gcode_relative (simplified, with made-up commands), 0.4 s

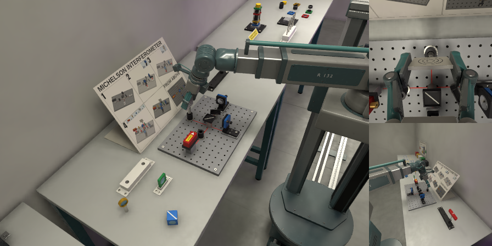R 256 -594 109, -1 -34 -94, -100 0 1, 55. Base. Camera 988 -131 800, -61 -41 -68, -51 86 -6

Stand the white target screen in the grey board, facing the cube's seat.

G91 G1 X-0.1 Y0.4 Z-10.0 A0.0 B0.0 C0.0 S49.1
